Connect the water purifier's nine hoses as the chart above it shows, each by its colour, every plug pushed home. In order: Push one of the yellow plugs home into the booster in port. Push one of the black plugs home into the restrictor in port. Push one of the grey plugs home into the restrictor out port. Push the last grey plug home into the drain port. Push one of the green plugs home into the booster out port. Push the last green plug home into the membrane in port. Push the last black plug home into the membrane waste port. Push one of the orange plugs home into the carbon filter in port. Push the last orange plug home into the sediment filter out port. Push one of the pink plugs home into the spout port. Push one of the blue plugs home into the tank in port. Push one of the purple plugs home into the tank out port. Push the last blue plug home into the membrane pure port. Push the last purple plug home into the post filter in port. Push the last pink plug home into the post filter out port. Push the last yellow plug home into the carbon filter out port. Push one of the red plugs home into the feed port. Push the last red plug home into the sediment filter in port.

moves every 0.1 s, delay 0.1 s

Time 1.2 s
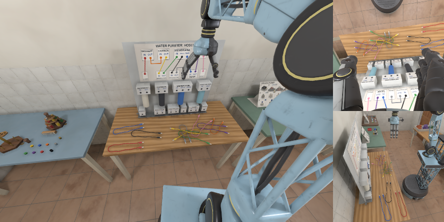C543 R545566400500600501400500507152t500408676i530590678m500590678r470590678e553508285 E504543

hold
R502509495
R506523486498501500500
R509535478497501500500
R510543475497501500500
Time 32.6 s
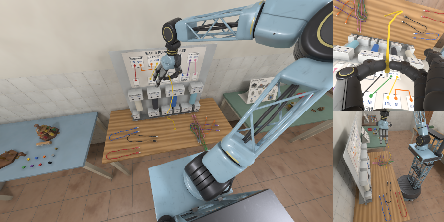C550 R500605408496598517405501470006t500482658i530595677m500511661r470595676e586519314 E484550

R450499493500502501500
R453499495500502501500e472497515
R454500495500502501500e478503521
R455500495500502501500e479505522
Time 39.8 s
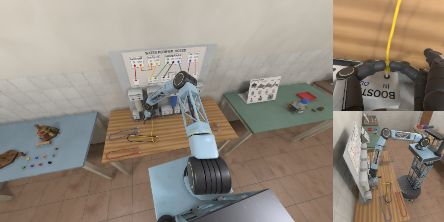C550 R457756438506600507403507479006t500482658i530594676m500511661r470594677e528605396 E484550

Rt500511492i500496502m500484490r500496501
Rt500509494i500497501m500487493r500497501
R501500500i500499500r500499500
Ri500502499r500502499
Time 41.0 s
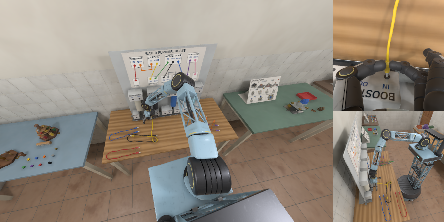C550 R456757439507599508402508483006t500482658i530593677m500511661r470593677e524608396 E484550

R500502505
R499499504t500510493i500501499m500486492r500502500
R499498503r500501500
R500497503m500485491
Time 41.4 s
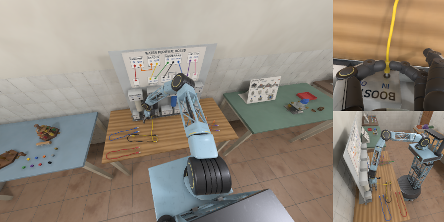C550 R456758441506600508402507483006t500482658i530594677m500511661r470594676e525609396 E484550

R499497505t500513491i500501500m500482489
R498498509t500514490m500479487
R498499511t500516489m500477485r500501500
Rt500518488m500474482
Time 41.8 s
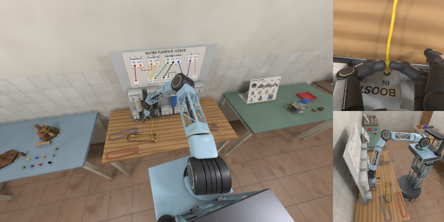C550 R455757443506600507402507483006t500482658i530595676m500511661r470594677e524609396 E484550

Rt500518487m500473481
Rt500517489m500472478
hold
R499499506
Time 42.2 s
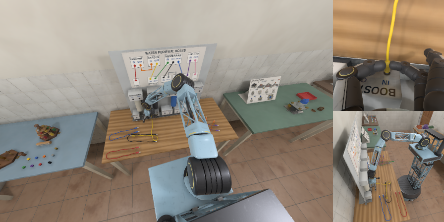C550 R455757443506600507402507483006t500482658i530595676m500511661r470595677e524610397 E484550

R499499508
R499499509
R499499510
R499499510
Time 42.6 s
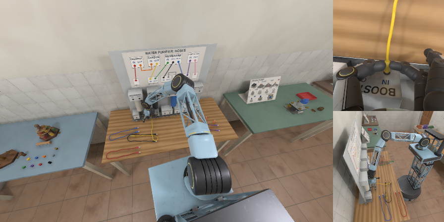C550 R455757444506600507402507483005t500482658i530595676m500511661r470595677e524610397 E484550

hold
hold
R500499505t500511494m500482489
R501499500t500502499m500496498
R501501496502500500500t500499500m500500501
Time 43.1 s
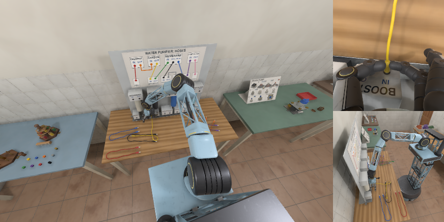C550 R455757443506600508402507483006t500482658i530595676m500511661r470595677e524610396 E484550

R502503491504500500500m500501500e498491498
R504505488505500501500t500499500
R504505487504499501500t500498500m500501500
R502502492t500495500m500504500
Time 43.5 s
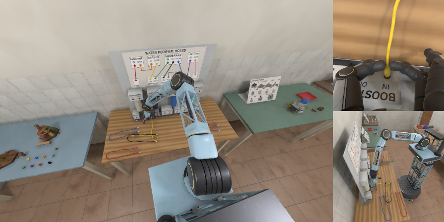C550 R456758440505599514402507484008t500481658i530595676m500512661r470595677e523606396 E484550

R500501497501500500500t500494500i500514493m500509499r500513493
Rt500496500i500517491r500517491
Rt500499500i500520487m500505499r500517490
Rt500501500i500515489r500514490
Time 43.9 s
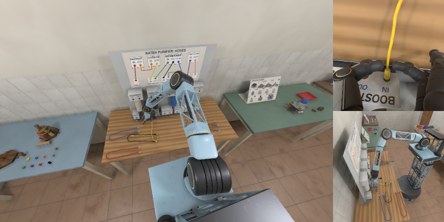C550 R456759438505599515402507483020t500476658i530608670m500520660r470609670e522604395 E484550

Ri500513490
Rt500502500i500510492m500499500r500512490
Rt500505500m500496500
Rt500505500m500495500
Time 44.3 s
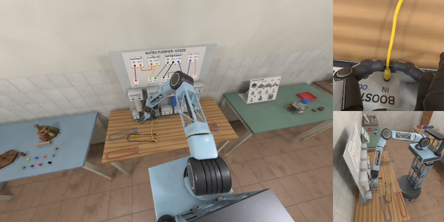C550 R456759438505599515402507483020t500477658i530622659m500520660r470615665e522604395 E484550

Rm500495500
Rt500504500m500495500r500504496
Rm500495500
Rt500503500m500495500
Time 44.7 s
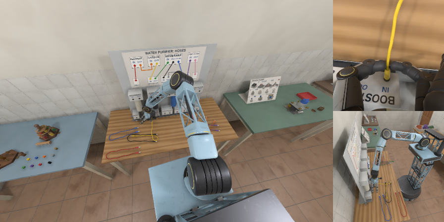C550 R456759438505599515402507483008t500482658i530625657m500514660r470621660e522604395 E484550

Rt500504500m500495500
Rt500504500m500495500
Rt500505500m500494500
Rt500500499m500498499
Rt500508495i500496503m500487492r500502498
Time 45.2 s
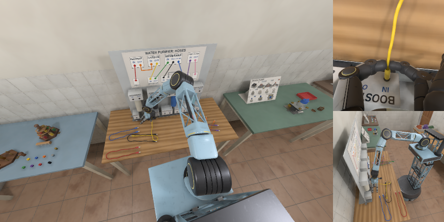C550 R456759438505599515402507483002t500485659i530625657m500510662r470620661e522604395 E484550

Rt500515490i500493506m500477484r500499501
Rt500519487i500493506m500471478r500495504
Ri500492506m500472480r500494505
Rt500517489i500492506r500493505
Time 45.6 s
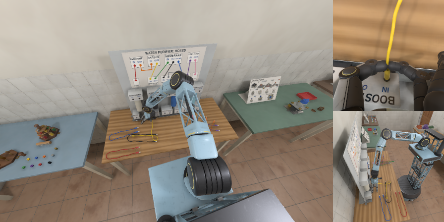C550 R456759438505599515402507483000t500487657i530618662m500507659r470617664e522604395 E484550

Ri500492506m500474482r500494505
Ri500492505r500494504
Ri500492505r500495503
R500499502i500492505r500498501
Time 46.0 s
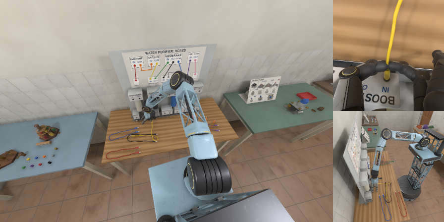C550 R456759438505599515402507483000t500487657i530608669m500507659r470608670e522604395 E484550

R499500506i500492505
R498500509i500492504r500505497
R498499512i500494503
R498499514i500495502
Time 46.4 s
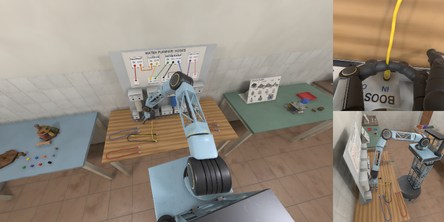C550 R456759440505599515402508483000t500487657i530600674m500507659r470603673e522605395 E484550

R498499515i500496502
R498500513i500497501
hold
hold
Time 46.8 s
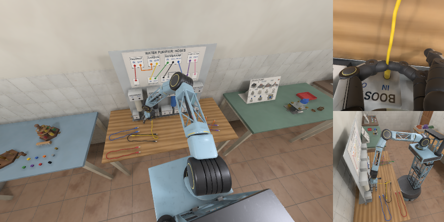C550 R456759442505599515402507484000t500487657i530595676m500507659r470608670e521606396 E484550

R498499509t500516491i500501500m500475483
R499499505t500509494i500509496m500485489r500505496
R500499502t500496500i500520489m500503498
R501498498t500489502i500523486m500514501r500513490
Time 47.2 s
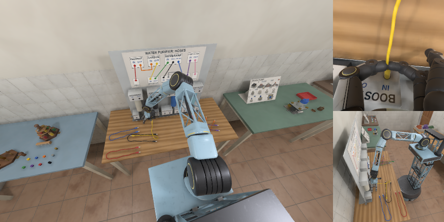C550 R456759441505599516402507483000t500487657i530599674m500507659r470608670e521605395 E484550

R501490492t500488503i500520486m500516502e506491499
R502482486500501501500t500489501i500513490m500515502
R507480477502505504500t500495500i500507494m500506501r500505496
R512482471504508508500t500499499m500501500r500505496
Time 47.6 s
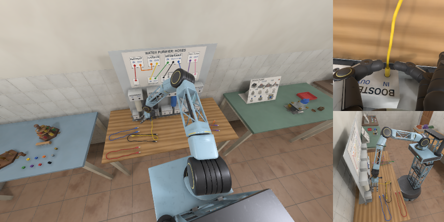C550 R456755437504599516402507484022t500476659i530621660m500522660r470619662e523600394 E484550

R513486471504510509500r500505496e507465491
R513493475503512508500e509478494
R511499478503513508500m500499500r500503497e513491498
R509501479503512507500e518498501
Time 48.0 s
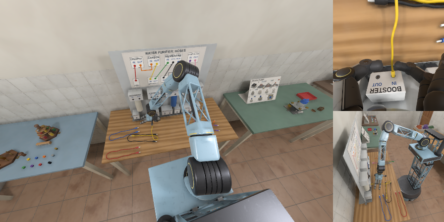C550 R462749425494597523400494501025t500475658i530624657m500523660r470624658e525586391 E484550

R508500479503513507500e521503503
R508502477503517506500
R506504474504521505500
R506505472504524504500
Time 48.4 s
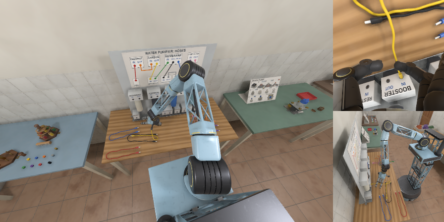C550 R465749416491595529403485520024t500475658i530624657m500523660r470625657e534587392 E484550

R506505470505528503500
R506505468505532501500
R505505468504533498500
R504504468502533497500
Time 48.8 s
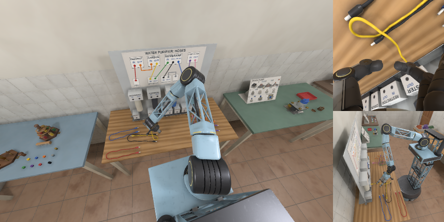C550 R468751402503593538424477561024t500475658i530624657m500523660r470625657e537598395 E484550

R504503469499533496500
R504502470497534495500e481519502
R503502472495533494500e486520502
R504503472493532494500e491520502
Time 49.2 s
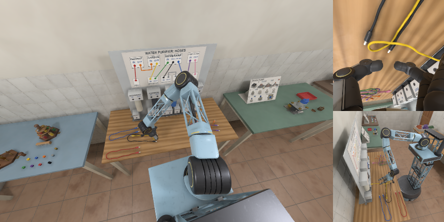C550 R470752388524592529463481591024t500475658i530624657m500523660r470625657e530606396 E484550

R503505474492531495500e499520503
R502509477493527497500e500522502
R502516484495518498500e501523502
R501518491497509499500
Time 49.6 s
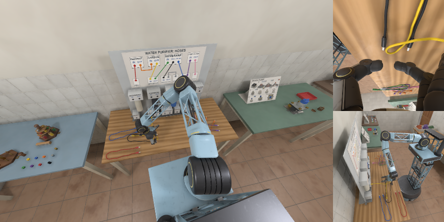C550 R471755378537593507503491600024t500475658i530624657m500523660r470625657e529614397 E484550

R501511496498504499500
R500504499
hold
R500500500
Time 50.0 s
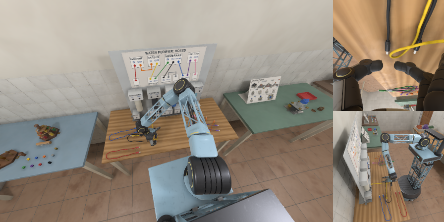C550 R472760376538592503509493599024t500475658i530624657m500523660r470625657e528620398 E484550

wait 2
R495505501
R489511502500500498500
R486515503
R487515502500500498500
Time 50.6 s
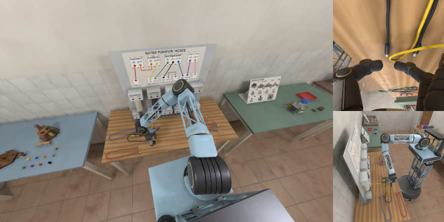C550 R469762376539592502509494599024t500475658i530624657m500523660r470625657e525622397 E484550

R491513501e489515499
R495512501
R498512501500500500500
R500511500
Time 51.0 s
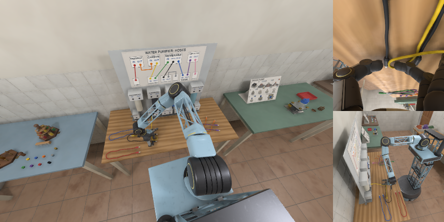C550 R465767377541591502509494599024t500475658i530624657m500523660r470625657e520627397 E484550

R500508499
hold
Rt500499502
hold
